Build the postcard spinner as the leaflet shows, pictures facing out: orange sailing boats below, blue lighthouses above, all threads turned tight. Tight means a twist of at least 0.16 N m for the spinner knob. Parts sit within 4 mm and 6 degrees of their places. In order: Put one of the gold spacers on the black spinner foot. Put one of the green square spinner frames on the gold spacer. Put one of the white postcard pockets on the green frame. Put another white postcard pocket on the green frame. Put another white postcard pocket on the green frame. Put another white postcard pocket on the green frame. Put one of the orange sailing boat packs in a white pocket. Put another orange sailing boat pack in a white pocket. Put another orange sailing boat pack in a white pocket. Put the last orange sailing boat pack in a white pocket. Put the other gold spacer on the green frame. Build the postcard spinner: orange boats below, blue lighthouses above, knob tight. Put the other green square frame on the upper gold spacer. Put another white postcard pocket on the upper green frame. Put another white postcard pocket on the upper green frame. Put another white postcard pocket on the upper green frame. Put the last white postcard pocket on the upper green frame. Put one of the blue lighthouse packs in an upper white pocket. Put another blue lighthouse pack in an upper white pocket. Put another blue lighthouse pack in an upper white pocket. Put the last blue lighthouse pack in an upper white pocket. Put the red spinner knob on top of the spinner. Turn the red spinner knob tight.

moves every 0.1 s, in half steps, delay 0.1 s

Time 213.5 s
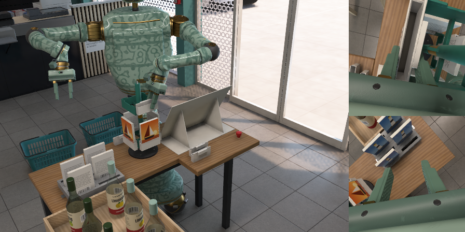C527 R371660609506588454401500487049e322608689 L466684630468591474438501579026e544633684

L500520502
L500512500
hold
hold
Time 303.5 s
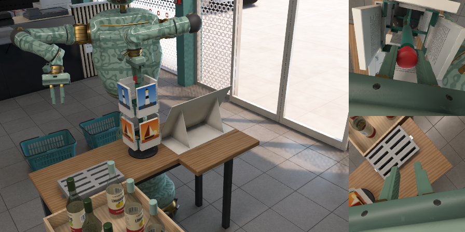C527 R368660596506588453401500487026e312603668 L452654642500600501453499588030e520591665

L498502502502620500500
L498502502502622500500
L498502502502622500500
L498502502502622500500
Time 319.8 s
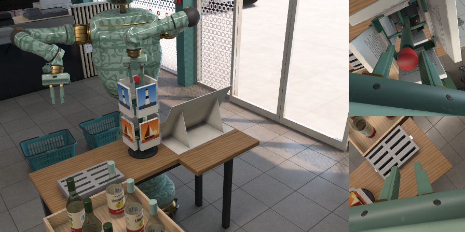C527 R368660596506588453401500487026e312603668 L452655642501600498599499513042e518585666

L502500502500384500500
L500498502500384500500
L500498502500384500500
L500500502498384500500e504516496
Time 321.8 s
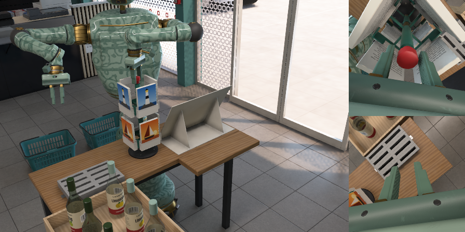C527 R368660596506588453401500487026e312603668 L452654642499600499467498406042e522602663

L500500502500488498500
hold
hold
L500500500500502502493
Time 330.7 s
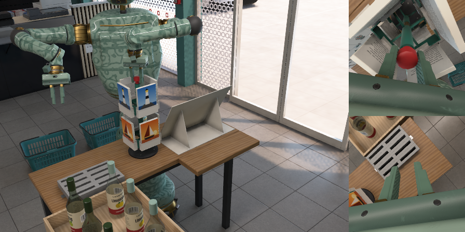C527 R368660596506588453401500487026e312603668 L452655642499600501405499532031e521594664

L498500500500614500500
L498500500500614500500
L496500500500614500500
L496500500500614500500
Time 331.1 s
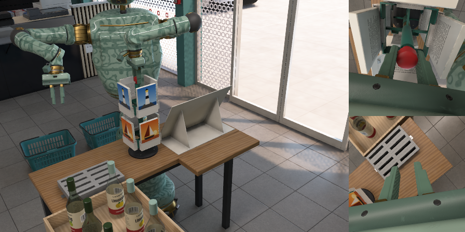C527 R369660596506588453401500487026e312603668 L453655642500600501459499591031e520591665

L496500502500614500500
L496500502500614500500
L496500502500614500500
L496500502500614500500
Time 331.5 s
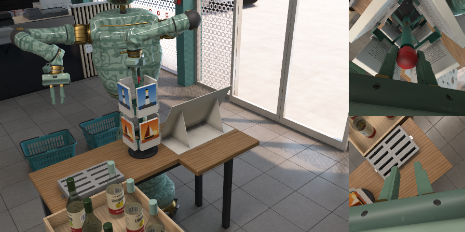C527 R368660595506588453401500487026e312603668 L453655642501600500540500592031e519588665

L496500502500614500500
L496500504500612500500
L496500504500614500500
L496500504500614500500
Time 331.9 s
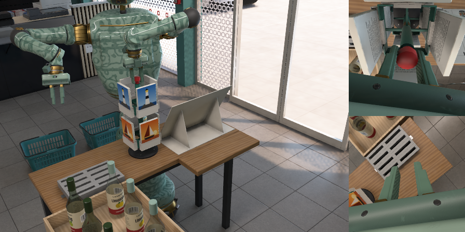C527 R368660595506588453401500487026e312603668 L452655642501600499595500533031e518586666

L498500504500614500500
L498500504500616500500
L498500504500592500500
L498500502500548500500
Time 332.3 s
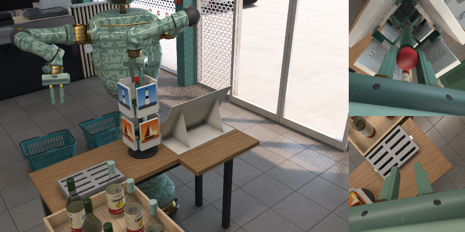C527 R368660596506588453401500487026e312603668 L452655642499600498589500454031e518584667

hold
hold
L498500502500504500500
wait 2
L498500500500502500515
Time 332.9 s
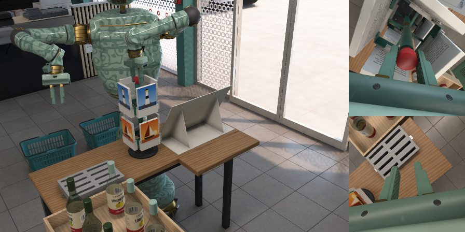C527 R368660596506588453401500487026e312603668 L452655642499600498583500445031e519584667

hold
hold
hold
L500488502
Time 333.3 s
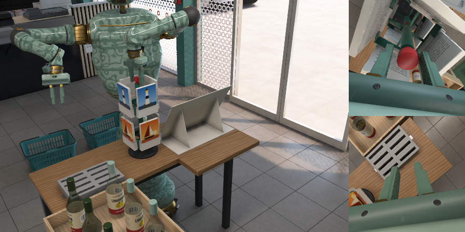C527 R368660596506588453401500487026e311603668 L452655642499600498583500444046e518584667

L500466502
L507450509
L516444525
L535448551
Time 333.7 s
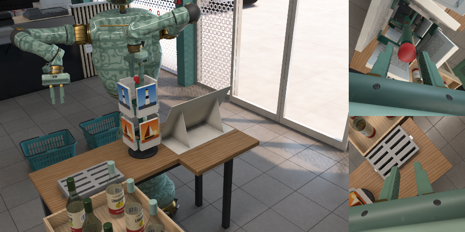C527 R368660595506588453401500487026e312603668 L453648643499600498583500444046e519581668

L557456579502500498500
L575464596504500498500
L583468597
L575472580
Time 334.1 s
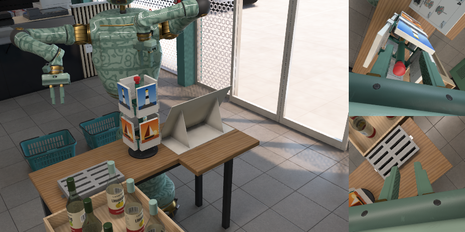C527 R368660596506588453401500487026e312603668 L465639660500600499583500444046e531576679

L559478557500500500500
L537486533
L517494515
hold
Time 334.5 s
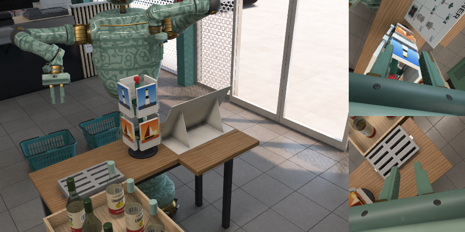C527 R368660596506588453401500487026e312603668 L476635670499600498583500444046e545576691

hold
L498500500500500500500
hold
L500500502
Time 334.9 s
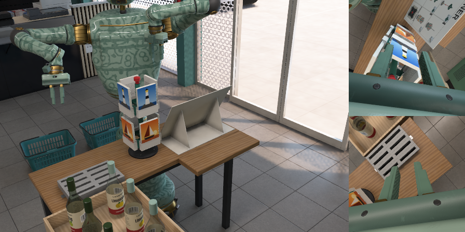C527 R368660596506588453401500487026e312603668 L476635670499600498583500444046e545576692

hold
hold
hold
hold
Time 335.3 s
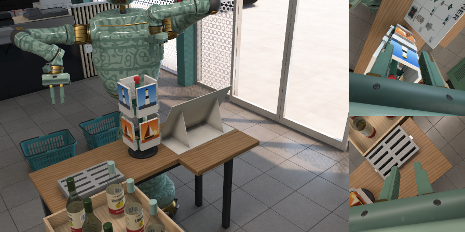C527 R368660596506588453401500487026e312603668 L476635670499600498583500444046e545576692

hold
hold
hold
hold
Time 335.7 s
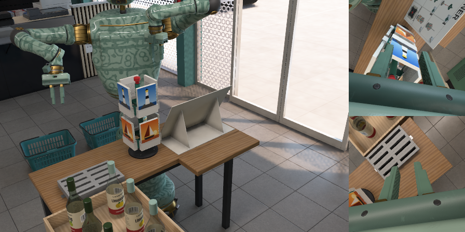C527 R368660596506588453401500487026e312603668 L476635670499600498583500444046e545576692

done
